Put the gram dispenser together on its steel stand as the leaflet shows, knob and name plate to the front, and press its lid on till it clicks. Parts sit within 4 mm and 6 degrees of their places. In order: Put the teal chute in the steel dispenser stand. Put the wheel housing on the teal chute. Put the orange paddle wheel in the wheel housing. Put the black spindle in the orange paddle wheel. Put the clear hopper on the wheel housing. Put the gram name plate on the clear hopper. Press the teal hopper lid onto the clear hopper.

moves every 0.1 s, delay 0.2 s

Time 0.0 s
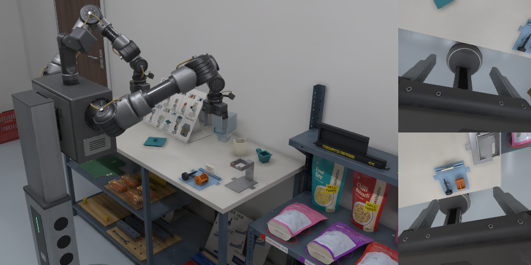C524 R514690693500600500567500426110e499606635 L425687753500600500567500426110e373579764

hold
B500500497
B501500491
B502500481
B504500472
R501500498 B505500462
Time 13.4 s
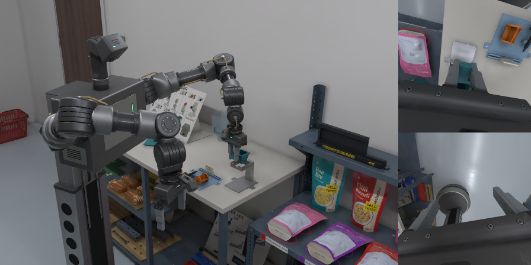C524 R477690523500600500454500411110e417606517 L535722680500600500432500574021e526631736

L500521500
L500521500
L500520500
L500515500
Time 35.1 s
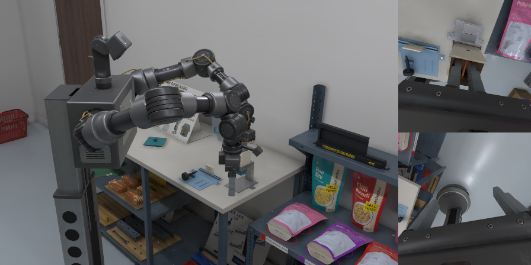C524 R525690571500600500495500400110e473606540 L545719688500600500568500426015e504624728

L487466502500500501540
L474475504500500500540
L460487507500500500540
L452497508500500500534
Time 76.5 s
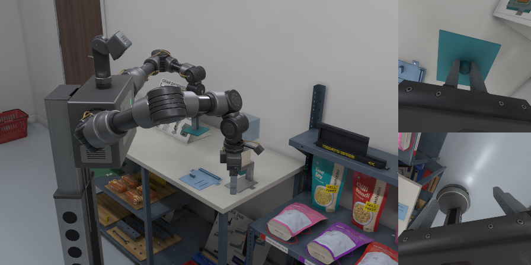C524 R526690573500600500496500400110e475606541 L493725774500600500559500581020e446641809

L517472473500502500500e524468484
L520466468500502500500e527464479
L521463466500502500500e527461475
L521462465500502500500e526463473
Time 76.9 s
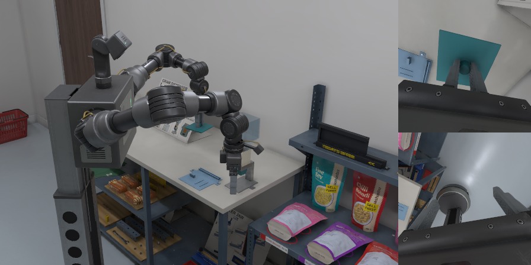C524 R526690573500600500496500400110e475606541 L498715765500600500560500580020e453634805

L521463465500503500500e524462470
L521464466e521463468
L522463466499502500500e518466468
L522462465499502500500
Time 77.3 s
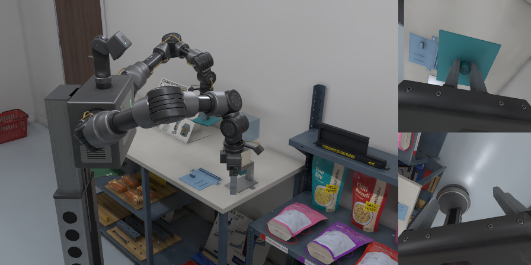C524 R526690573500600500496500400110e475606541 L507700750500600500563500578020e464618793

L522462464500503500500e515469464
L522463465500503500500e513466460
L522463466e511470460
L522463465500502500500e511475460
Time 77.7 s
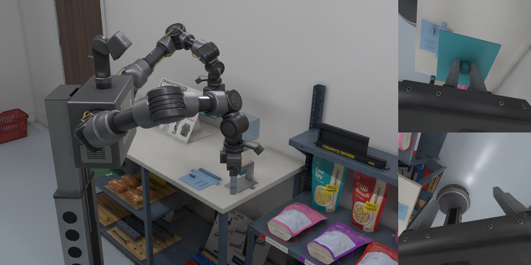C524 R526690573500600500496500400110e475606541 L516684736500600500566500576020e471604779

L521465465500503500500e508475457
L523468464500503500500e507475452
L523474464500502499500e508481453
L520484467500502499500
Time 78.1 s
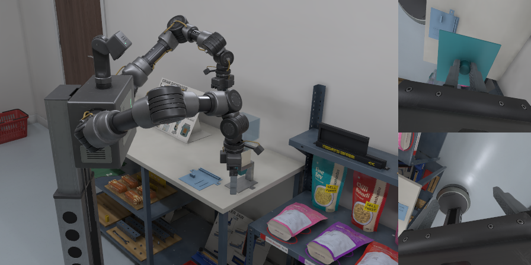C524 R526690573500600500496500400110e475606541 L525669721500600500568501573020e475592761

L518494471500502500500
L520502470499502500500
L524506465499503500500
L525510461500503500500
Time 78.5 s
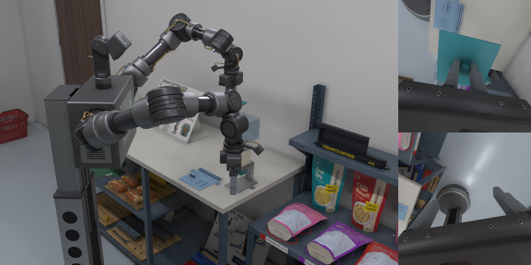C524 R526690572500600500496500400110e475606541 L533664707500600500570500571020e479587744

L523512461500503499500
L518510470
L511506482500501499500
L505503493
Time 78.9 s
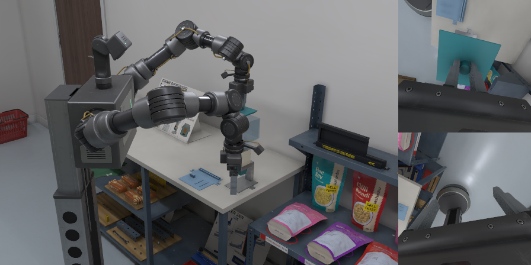C524 R526690572500600500496500400110e475606541 L543668691500600499573501568020e487592726

hold
hold
hold
hold
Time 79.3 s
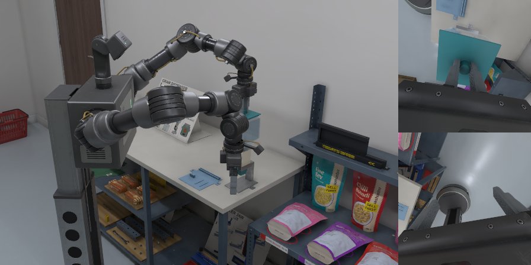C524 R526690573500600500496500400110e475606541 L545669688500600499573500568020e489594720

hold
L499502501
L499504501
L500507501
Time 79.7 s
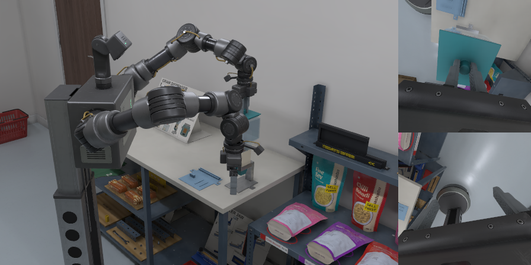C524 R526690572500600500496500400110e475606541 L545669688500600499573500568020e489594720

L500509500
L500508500
L500506500
L499503501
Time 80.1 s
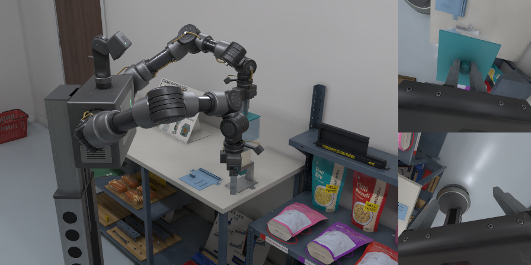C524 R526690572500600500496500400110e475606541 L545672688500600499574500568020e489596722

hold
hold
hold
L500505500
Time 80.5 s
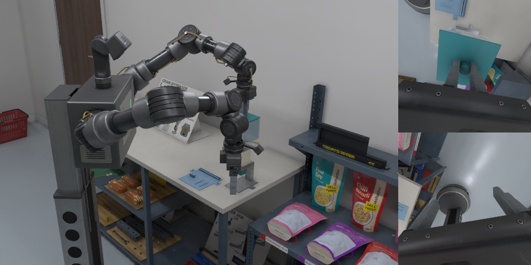C524 R526690572500600500496500400110e475606541 L545673688500600499573500568020e490596722

L500508500
L500511501
L500513501
L500513501
hold
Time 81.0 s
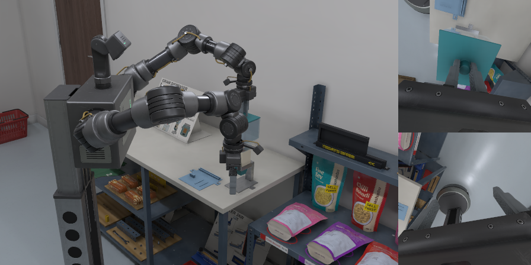C524 R526690572500600500496500400110e475606541 L545673688501600499573500568020e490596722

hold
L501509501
L500505501
L500500501
L500496501
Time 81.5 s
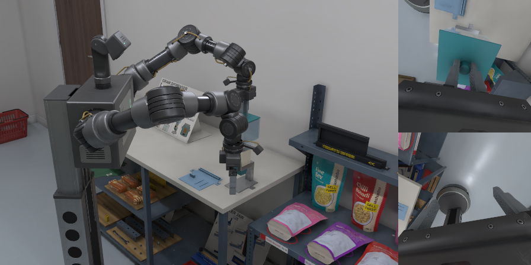C524 R526690572500600500496500400110e475606541 L545673688501600499573500568020e490596723

hold
L499496500
hold
hold
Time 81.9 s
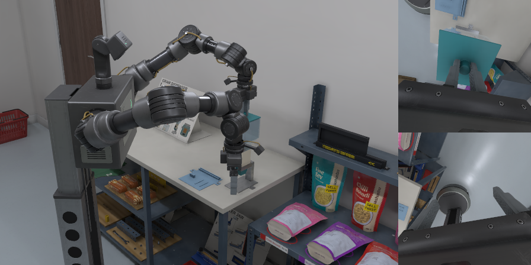C524 R526690573500600500496500400110e475606541 L545673688500600499574501568020e490596722

hold
L500500500
L499501500
L499502500
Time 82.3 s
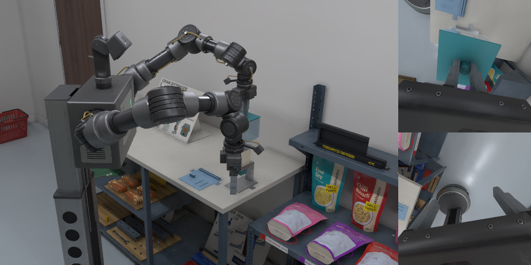C524 R526690572500600500496500400110e475606541 L545672688500600499573500568020e490596722

L499502500
hold
L500500500500500500525
hold
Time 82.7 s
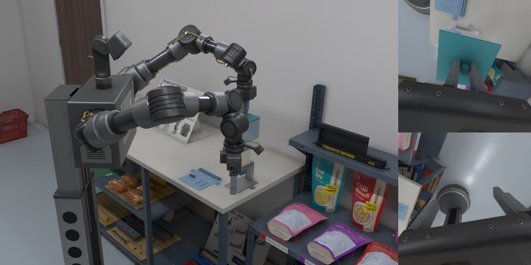C524 R526690572500600500496500400110e475606541 L545673688500600499573500568020e490596722

hold
hold
hold
hold
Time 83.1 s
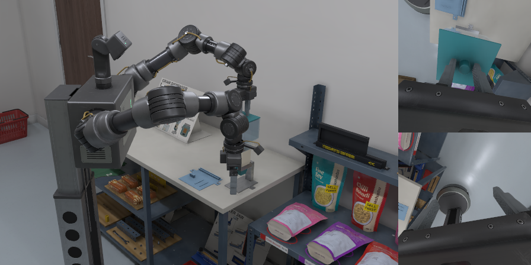C524 R526690572500600500496500400110e475606541 L545673688500600499573500568041e490596722

hold
L500494500
L499486500
L497475500
L493468499
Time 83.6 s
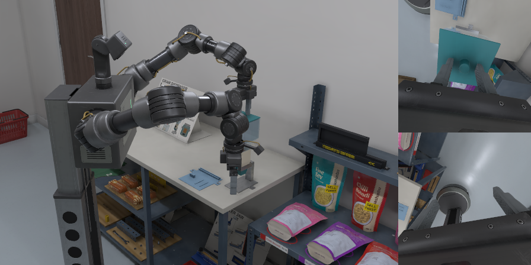C524 R526690573500600500496500400110e475606541 L545672688500600499573500568045e490596722

L480472497
L466481496
L456491496
L452495496e479481529
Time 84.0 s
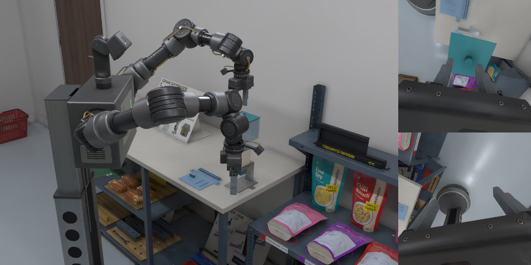C524 R526690572500600500496500400110e475606541 L539661687501600499573500568045e485590721

L452498495e479483525
L456498494
L467499495
L480499497
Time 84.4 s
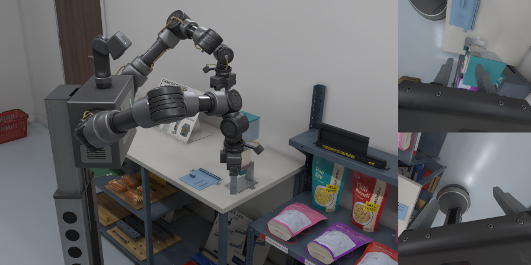C524 R526690573500600500496500400110e475606541 L520659686501600499573500568045e477582732

L491500499
hold
hold
hold
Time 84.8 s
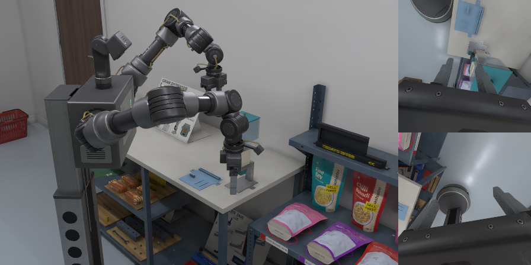C524 R526690572500600500496500400110e475606541 L513658685501600499573500568045e474581737

hold
hold
hold
hold
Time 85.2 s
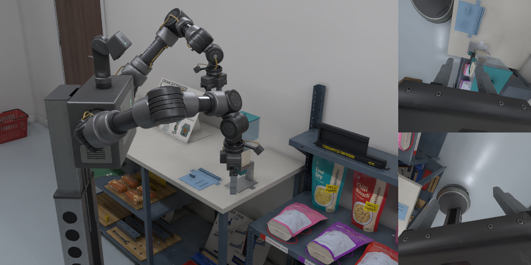C524 R526690572500600500496500400110e475606541 L513658685500600499573500568045e475581737

hold
hold
hold
hold
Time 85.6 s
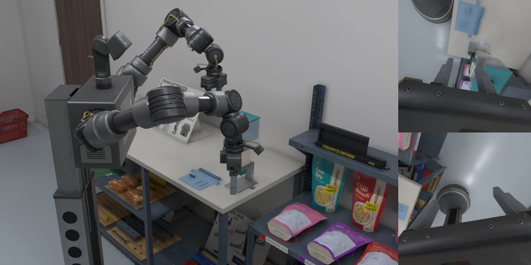C524 R526690572500600500496500400110e475606541 L513658685500600499573500568045e475581737

hold
hold
hold
hold
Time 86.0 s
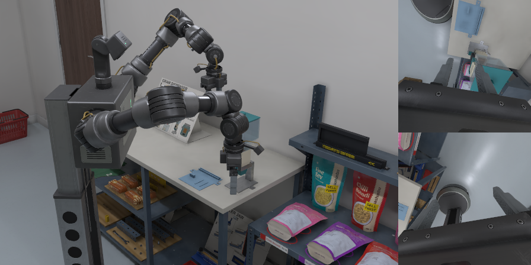C524 R526690572500600500496500400110e475606541 L513658685500600499573500568045e475581737

done
